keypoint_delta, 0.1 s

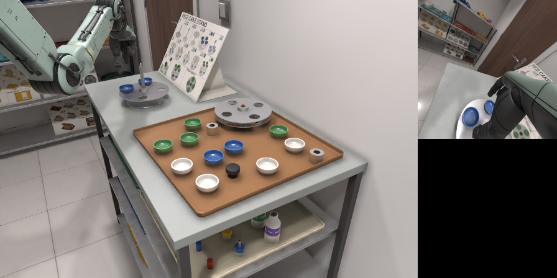R -335 404 1244, -1 100 3, 3 -3 100, 55, tips 20 6 149, 19 107 150, 8 52 88, -13 48 78. Base. Camera 562, -2 51 86, 100 3 0

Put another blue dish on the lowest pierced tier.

R515464480491501497508500505t500499500i500500500m500500501r500500502 B500500500
